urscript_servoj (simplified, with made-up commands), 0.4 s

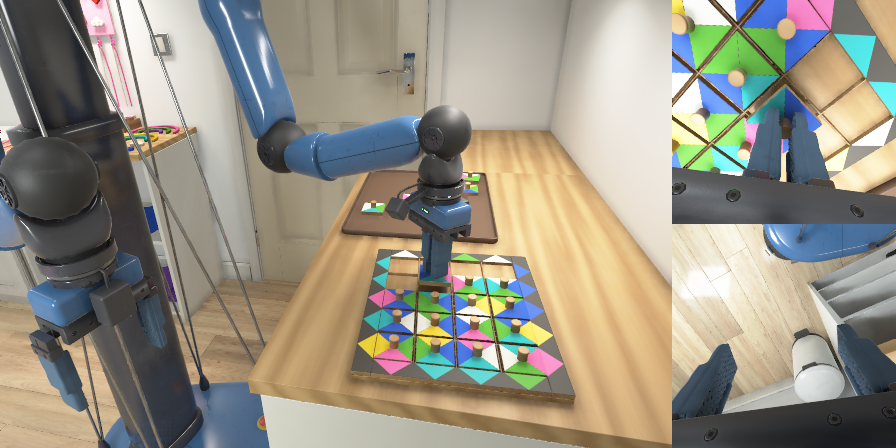R joints 8 -26 140 0 -114 -8, 258 -240 84, 0 0 -100, 0 100 0, 94. L joints -7 12 95 0 -108 61, 503 165 46, -1 0 -100, -81 59 1, 12. Torso joints 691. Base. Camera 672 -436 430, -46 77 -44, 87 48 -5
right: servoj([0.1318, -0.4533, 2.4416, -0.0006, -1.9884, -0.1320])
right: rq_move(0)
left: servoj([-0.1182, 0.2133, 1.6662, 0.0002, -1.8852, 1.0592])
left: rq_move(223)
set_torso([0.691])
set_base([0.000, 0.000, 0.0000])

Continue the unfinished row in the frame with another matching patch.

left: servoj([-0.1208, 0.2148, 1.6440, -0.0023, -1.8667, 1.0584])
left: rq_move(238)
set_base([0.000, 0.000, -0.0002])
